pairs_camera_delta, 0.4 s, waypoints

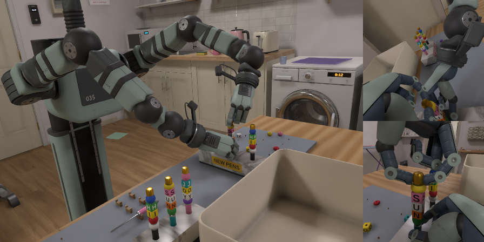R 143 82 793, 51 40 76, 79 13 -60, 2, tips 13 28 104, 14 48 105, 6 37 57, -8 35 50. L 137 14 766, -18 91 37, 18 -34 92, 4, tips 15 -26 91, 19 -47 92, 5 -38 53, -8 -35 48. Base. Camera 410, -8 -94 -32

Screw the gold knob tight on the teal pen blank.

R: position x=+0 y=+0 z=+0 rotation rx=+0.0 ry=+0.0 rz=+0.0 grip=-2 thumb thumb_x=-1 thumb_y=+5 thumb_z=-2 index index_x=+1 index_y=-6 index_z=-2 middle middle_x=+0 middle_y=+0 middle_z=+0 ring ring_x=+0 ring_y=+0 ring_z=+0 | L: position x=+0 y=+0 z=-1 rotation rx=+0.0 ry=-0.3 rz=+0.1 grip=+6 thumb thumb_x=+0 thumb_y=+5 thumb_z=+0 index index_x=-1 index_y=-8 index_z=-1 middle middle_x=+0 middle_y=+1 middle_z=+4 ring ring_x=+0 ring_y=+1 ring_z=+3 | base forward=+0 left=+0 turn_left=+0.0
